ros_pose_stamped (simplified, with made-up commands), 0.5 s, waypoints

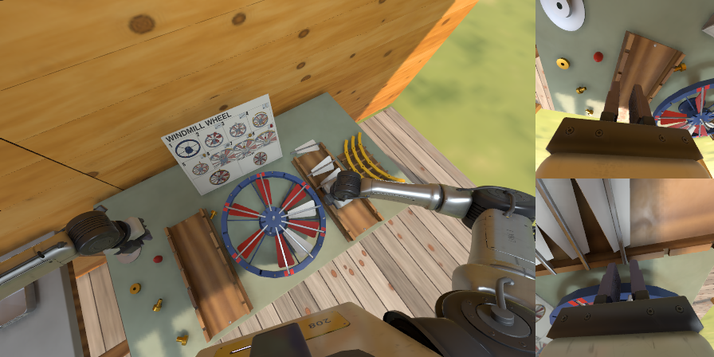R 337 -310 72, 0 -1 -100, -96 -27 0, 18. L 352 353 195, 0 -1 -100, 39 -92 1, 18. Base. Head -15 69. Camera 214 -14 800, 35 -9 -93, -26 -97 0
right_pose: {position: {x: 0.3367, y: -0.3101, z: 0.0721}, orientation: {x: 0.797, y: -0.604, z: 0.001, w: 0.002}}
right_gripper: {position: 0.0180}
left_pose: {position: {x: 0.3525, y: 0.3531, z: 0.1949}, orientation: {x: 0.980, y: 0.200, z: -0.001, w: 0.003}}
left_gripper: {position: 0.0179}
base: {forward: 0.0000, left: 0.0000, turn_left: 0.000}
head: {pan: -0.261, tilt: 1.199}

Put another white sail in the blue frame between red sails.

right_pose: {position: {x: 0.3367, y: -0.3093, z: 0.0424}, orientation: {x: 0.797, y: -0.603, z: -0.004, w: 0.000}}
left_pose: {position: {x: 0.3524, y: 0.3532, z: 0.1949}, orientation: {x: 0.980, y: 0.200, z: -0.001, w: 0.003}}
base: {forward: 0.0002, left: 0.0001, turn_left: 0.000}
